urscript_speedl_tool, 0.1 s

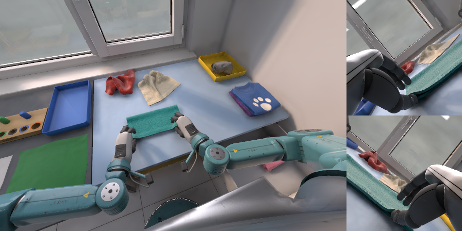R 10 461 279, -35 77 53, -32 -63 71, 21, tips 15 29 124, 21 65 125, 4 64 126. L -159 460 222, -3 77 63, 17 63 -76, 21, tips 15 -29 124, 21 -65 125, 4 -65 125. Base. Head -20 54. Camera 1203, 0 81 58, 100 0 0

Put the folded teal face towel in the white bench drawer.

speedl(in_tool([0.002, 0.003, -0.015, 0.00, 0.00, 0.00]), a=5) # right
rq_move(200) # right
set_thumb([0.000, 0.000, 0.000]) # right
set_index([0.000, 0.000, 0.000]) # right
set_middle([0.000, 0.000, 0.000]) # right
speedl(in_tool([0.009, 0.007, -0.011, 0.00, 0.00, 0.00]), a=5) # left
rq_move(200) # left
set_thumb([0.000, 0.000, 0.000]) # left
set_index([0.000, 0.000, 0.000]) # left
set_middle([0.000, 0.000, 0.000]) # left
set_base([0.000, 0.000, 0.00])
set_head([0.00, 0.00])
